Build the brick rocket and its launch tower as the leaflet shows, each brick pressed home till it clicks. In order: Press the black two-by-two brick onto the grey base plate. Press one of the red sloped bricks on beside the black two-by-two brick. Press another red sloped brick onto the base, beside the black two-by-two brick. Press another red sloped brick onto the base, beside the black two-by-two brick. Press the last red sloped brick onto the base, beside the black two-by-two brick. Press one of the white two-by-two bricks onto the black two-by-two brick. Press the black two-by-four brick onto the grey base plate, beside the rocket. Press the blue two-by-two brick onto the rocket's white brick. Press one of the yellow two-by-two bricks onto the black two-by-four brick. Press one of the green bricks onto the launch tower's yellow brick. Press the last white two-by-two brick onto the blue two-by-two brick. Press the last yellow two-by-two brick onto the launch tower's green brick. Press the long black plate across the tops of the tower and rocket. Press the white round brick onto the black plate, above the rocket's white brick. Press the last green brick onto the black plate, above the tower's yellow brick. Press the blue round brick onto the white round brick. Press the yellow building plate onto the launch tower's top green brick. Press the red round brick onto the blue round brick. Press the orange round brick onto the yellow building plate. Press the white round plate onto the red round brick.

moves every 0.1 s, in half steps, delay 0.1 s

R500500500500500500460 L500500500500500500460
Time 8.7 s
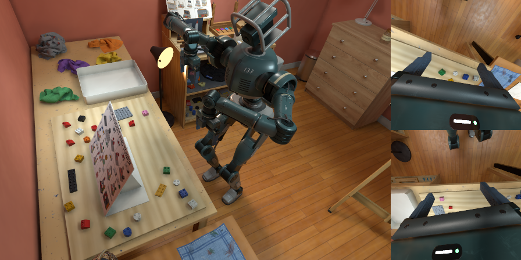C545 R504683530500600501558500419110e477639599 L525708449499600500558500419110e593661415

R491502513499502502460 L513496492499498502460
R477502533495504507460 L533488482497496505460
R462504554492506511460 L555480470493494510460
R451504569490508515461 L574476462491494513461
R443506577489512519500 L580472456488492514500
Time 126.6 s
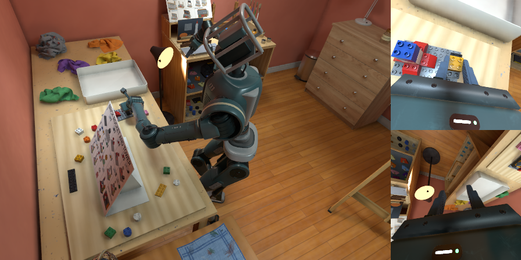C545 R503689600457588520457500410050e588676614 L414745538460569561584500555030e465698435

hold
L500500500500500500512
L500496500
L500474500
L494450499498500498510
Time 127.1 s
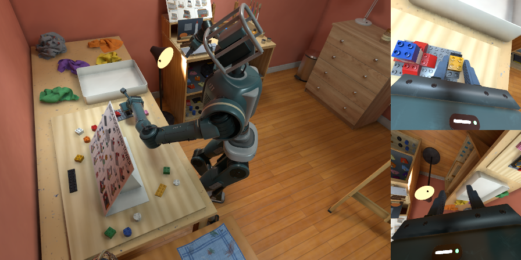C545 R503689600457588520457500410050e588676614 L414745537461569561584500555040e465698435

L472438491490498492500
L452438483482496483500
L437436469482496483500
L433436458485496487500
L434440443488496488500
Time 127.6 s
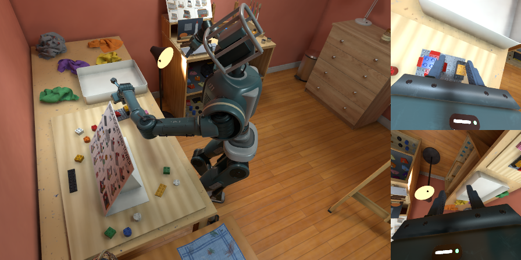C545 R503689600457588520457500410050e588676614 L405729533466578552582497557050e462686440

L436444435488496490500
L443450426488494490500
L450456418490494492500
L456462409490494492500
L463466401490494492500
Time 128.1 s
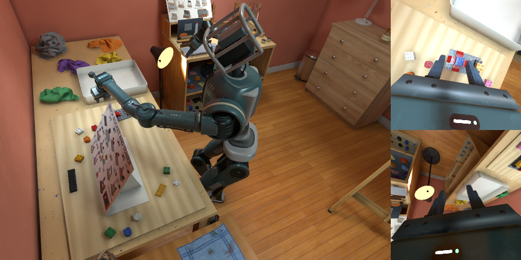C545 R503689600457588520457500410050e588676614 L389715515473586542579495561050e461674443

L470472400491494494500
L478478394491494494500
L485482393493494493500
L490488394493494493500
L496492393493494493500
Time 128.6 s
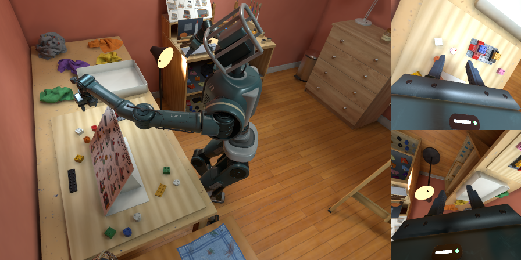C545 R503689600457588520457500410050e588676614 L381707487477591534576495565050e460668432

L501496392493494495500
L507500391493494495500
L511502390493494493500
L514504393493494493500
L518508395493494495500
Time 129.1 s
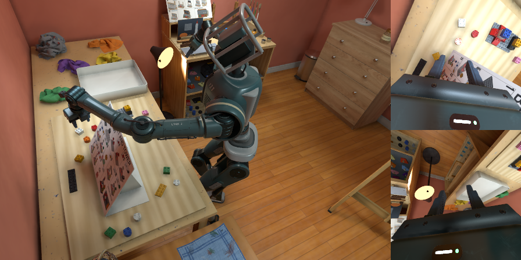C545 R503689600457588520457500410050e588676614 L382706457480594526571496570050e461667413

L522512394495496495500
L525514395495496495500
L527516397495494493500
L531518396495494493500
L533520398495494495500
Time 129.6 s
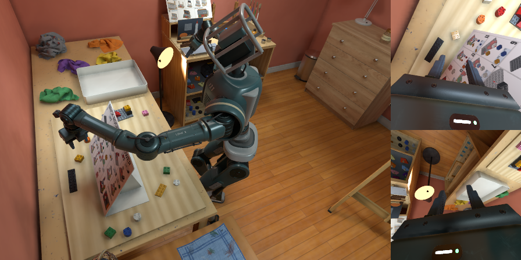C545 R503689600457588520457500410050e588676614 L388709428483597520568496574050e468669395

L538522399493494495500
L540524401493494495500
L540526403495494495500
L543528404495494495500
L545530406495494495500
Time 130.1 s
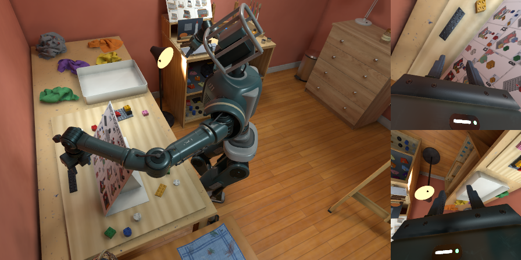C545 R503689600457588520457500410050e588676614 L398715401486598514563498577050e479672379

L549532407495494495500
L552534411495494495500
L554538412495494493500
L555540416495494493500
L558544422495492493500
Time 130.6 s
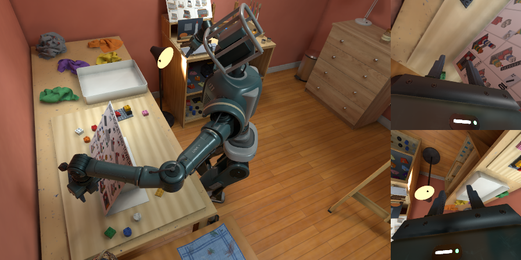C545 R503689600457588520457500410050e588676614 L412725376491599508559499581050e492674367

L561548425495492493500
L559554438493490493500
L558556450492490491500
L542548465495492493500
L524536475497494494500
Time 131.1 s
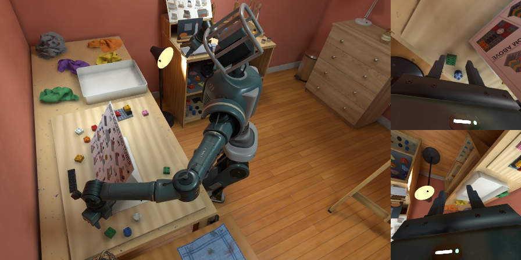C545 R503689600457588520457500410050e588676614 L427739357497600502552500586050e504674360

L510522488497496496500
hold
hold
L500498500
hold
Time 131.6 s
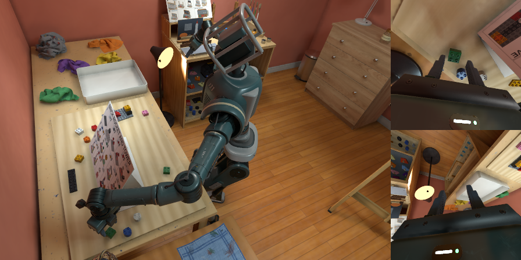C545 R503689600457588520457500410050e588676614 L431744354500600500549500587050e505675360

hold
L501516496
L500534492502500500495
L501540494
L500536498500500500494
L500524500
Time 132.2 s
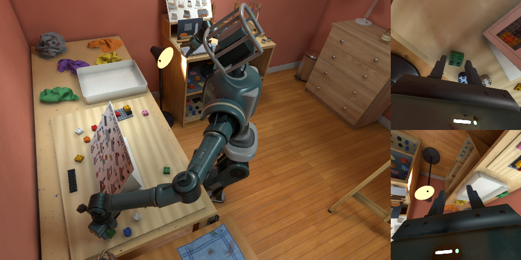C545 R503689600457588520457500410050e588676614 L431750353500600501549499587041e504676360

L500514500
hold
hold
L502500500500500500460
hold
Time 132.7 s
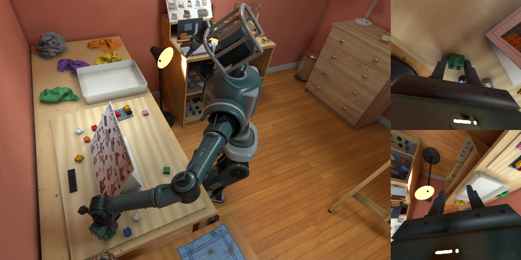C545 R503689600457588520457500410050e588676614 L431753353500600501549499587037e503678361

L500500500
hold
hold
hold
L500476502500506500500
L498450502500512500500
